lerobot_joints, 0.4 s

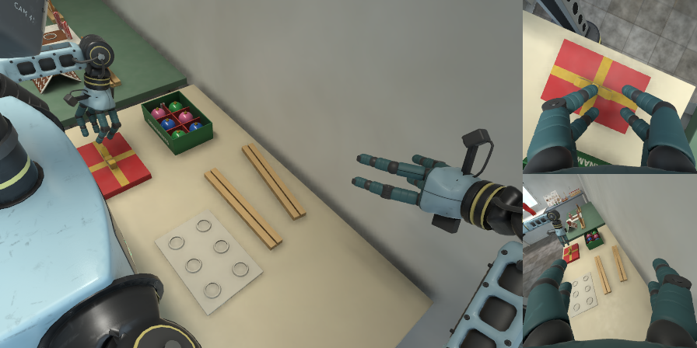R joints 52 48 -20 89 -66 88 -119, 520 -196 355, 14 88 -46, 91 -29 -30, 112, tips 19 -66 131, 19 66 131, -19 66 131, -19 -66 131. L joints 117 117 -124 119 -95 106 120, 222 460 101, -32 -13 -94, -39 92 0, 31, tips 19 24 131, 19 -24 131, -19 -24 131, -19 23 131. Torso joints 699. Base. Camera 103 -323 743, 46 48 -75, 77 -63 7
{"right_j1.pos": 51.8, "right_j2.pos": 48.4, "right_j3.pos": -19.6, "right_j4.pos": 89.3, "right_j5.pos": -66.4, "right_j6.pos": 88.2, "right_j7.pos": -118.7, "right_grip.pos": 100, "right_thumb_x.pos": 18.6, "right_thumb_y.pos": -65.9, "right_thumb_z.pos": 131.1, "right_index_x.pos": 18.6, "right_index_y.pos": 65.7, "right_index_z.pos": 131.2, "right_middle_x.pos": -18.6, "right_middle_y.pos": 65.7, "right_middle_z.pos": 131.2, "right_ring_x.pos": -18.6, "right_ring_y.pos": -65.7, "right_ring_z.pos": 131.2, "left_j1.pos": 117.4, "left_j2.pos": 117.1, "left_j3.pos": -123.7, "left_j4.pos": 118.9, "left_j5.pos": -95.3, "left_j6.pos": 105.9, "left_j7.pos": 119.9, "left_grip.pos": 28, "left_thumb_x.pos": 18.6, "left_thumb_y.pos": 23.6, "left_thumb_z.pos": 131.1, "left_index_x.pos": 18.6, "left_index_y.pos": -23.8, "left_index_z.pos": 131.5, "left_middle_x.pos": -18.6, "left_middle_y.pos": -23.7, "left_middle_z.pos": 131.2, "left_ring_x.pos": -18.6, "left_ring_y.pos": 23.4, "left_ring_z.pos": 131.3, "t1.pos": 699.3, "forward.pos": 0.0, "left.pos": 0.0, "turn_left.pos": 0.0}

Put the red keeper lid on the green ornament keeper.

{"right_j1.pos": 51.9, "right_j2.pos": 48.4, "right_j3.pos": -19.6, "right_j4.pos": 89.3, "right_j5.pos": -66.4, "right_j6.pos": 88.3, "right_j7.pos": -118.6, "right_grip.pos": 100, "right_thumb_x.pos": 18.6, "right_thumb_y.pos": -65.8, "right_thumb_z.pos": 131.2, "right_index_x.pos": 18.6, "right_index_y.pos": 65.7, "right_index_z.pos": 131.2, "right_middle_x.pos": -18.6, "right_middle_y.pos": 65.7, "right_middle_z.pos": 131.2, "right_ring_x.pos": -18.6, "right_ring_y.pos": -65.7, "right_ring_z.pos": 131.2, "left_j1.pos": 119.8, "left_j2.pos": 121.6, "left_j3.pos": -123.5, "left_j4.pos": 118.4, "left_j5.pos": -92.5, "left_j6.pos": 105.1, "left_j7.pos": 136.6, "left_grip.pos": 28, "left_thumb_x.pos": 18.6, "left_thumb_y.pos": 24.2, "left_thumb_z.pos": 131.3, "left_index_x.pos": 18.6, "left_index_y.pos": -23.7, "left_index_z.pos": 131.5, "left_middle_x.pos": -18.6, "left_middle_y.pos": -23.3, "left_middle_z.pos": 131.5, "left_ring_x.pos": -18.6, "left_ring_y.pos": 23.3, "left_ring_z.pos": 131.4, "t1.pos": 699.1, "forward.pos": -0.2, "left.pos": -0.1, "turn_left.pos": 0.0}
